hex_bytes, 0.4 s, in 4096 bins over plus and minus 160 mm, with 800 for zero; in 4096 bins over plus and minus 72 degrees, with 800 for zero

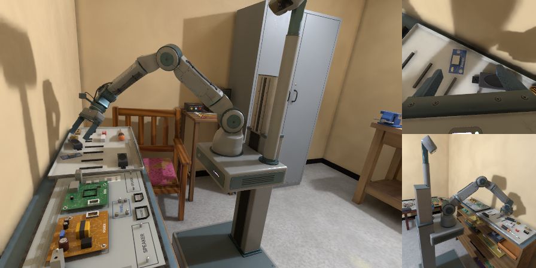R -507 334 920, -37 75 -55, -83 0 56, 102. Base. Camera 417, 3 30 95, 100 -9 0

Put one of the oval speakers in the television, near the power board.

6EAA9E70074E80C8C012C800800800
